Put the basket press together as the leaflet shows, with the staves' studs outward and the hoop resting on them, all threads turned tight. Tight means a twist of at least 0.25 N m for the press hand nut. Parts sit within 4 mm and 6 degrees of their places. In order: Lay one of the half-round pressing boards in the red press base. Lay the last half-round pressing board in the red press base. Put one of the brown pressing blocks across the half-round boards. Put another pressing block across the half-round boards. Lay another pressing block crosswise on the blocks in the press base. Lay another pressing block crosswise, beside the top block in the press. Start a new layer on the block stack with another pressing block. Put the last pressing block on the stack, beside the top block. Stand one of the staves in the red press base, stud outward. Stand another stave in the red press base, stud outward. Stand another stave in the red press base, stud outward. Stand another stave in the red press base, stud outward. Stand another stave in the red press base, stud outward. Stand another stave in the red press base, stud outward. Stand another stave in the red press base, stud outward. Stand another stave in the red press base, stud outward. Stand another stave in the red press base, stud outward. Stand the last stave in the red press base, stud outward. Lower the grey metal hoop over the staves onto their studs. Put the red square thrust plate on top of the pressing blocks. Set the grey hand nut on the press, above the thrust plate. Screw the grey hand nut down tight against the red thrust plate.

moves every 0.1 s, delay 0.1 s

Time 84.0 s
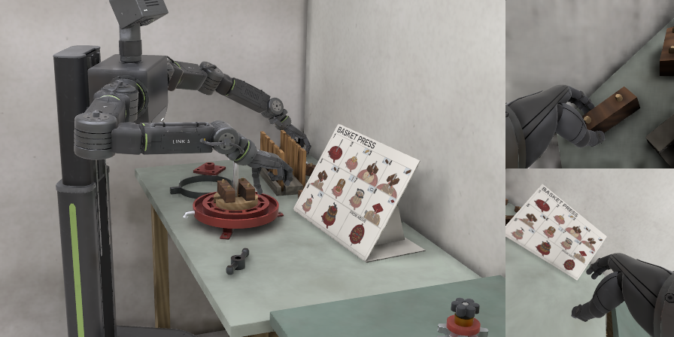C517 R517654697522596517592474530059t512504605i520575605m506575606r491534555l482533550e416612659 L545704932502599487401500483039t513486605i520435605m505435605r492467555l482467550e461627907

Lt500496500i500502500m500503500
Lt500494500i500504500m500505500
hold
Lt500495500i500504500m500505500
Lt500496500i500504500m500505500
Lt500496500i500504500m500505500
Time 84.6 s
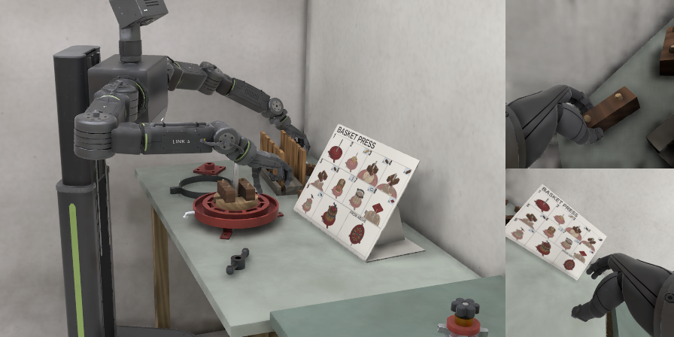C517 R517654697522596517592474530059t512504605i520575605m506575606r491534555l482533550e416612659 L545704932502599487401500483028t513481605i520439605m505440605r492467555l482467550e461627907

Lt500501500i500504501m500499500
Lt500498499i500499500m500501499
Lt501488497i499503499m500505498r499499499l500500499
Lt502479494i499507498m500510497r500500498l500500498
L499498499t502476492i499511497m499512496r500500497l501500498
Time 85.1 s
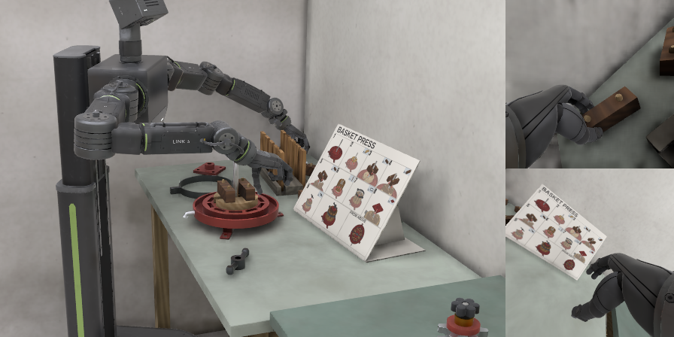C517 R517654697522596517592474530059t512504605i520575605m506575606r491534555l482533550e416612659 L545704932502599487401500483025t513479604i520442605m505442605r492466555l482467550e461627907

L499493499l501500498
L499486499500501500500i499511497m499513496r500500498l501500498
L500474497500503500500r500500498l500500498
L500462494500505500500r500500498l500500498
L500450487500508500500
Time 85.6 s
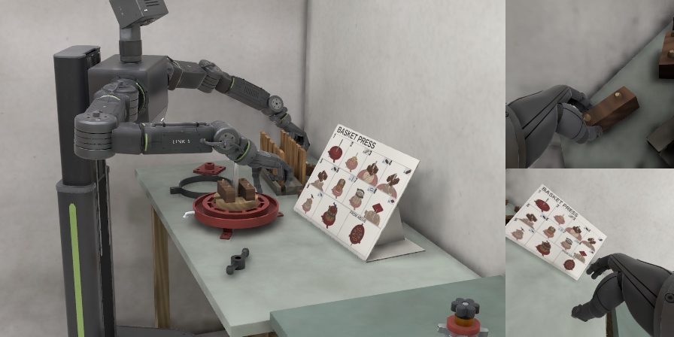C517 R517654697521596517592474530059t512504605i520575605m506575606r491534555l482533550e416612659 L545700932502599487401500484023t513478604i520442605m505443605r492467551l483467547e460625908

L501442478500510500500m500512495r500500498l500500498
L501440467499512500500e483475510
L501443458499513500500
L499449449499515500500r500499499l500499499
L497454443500516500500
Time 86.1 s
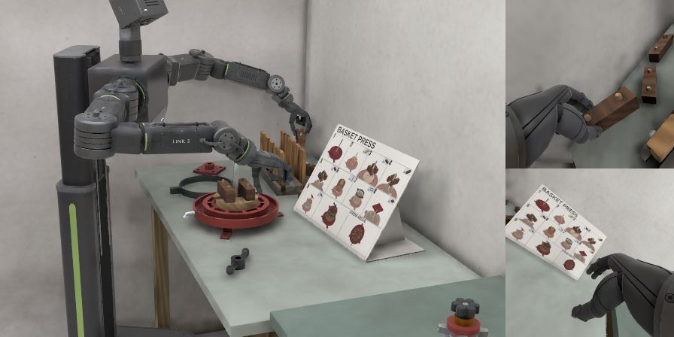C517 R517654697521596517592474530059t512504605i520575605m506575606r491534555l482533550e416612659 L546679923500599487400500498023t513478604i520443605m505443605r492467549l482467544e453615913

L495459439500517500500
L493464436499517500500
L491469434499518500500r499499499l500499499
L488473432499518500500
L486476431499519500500
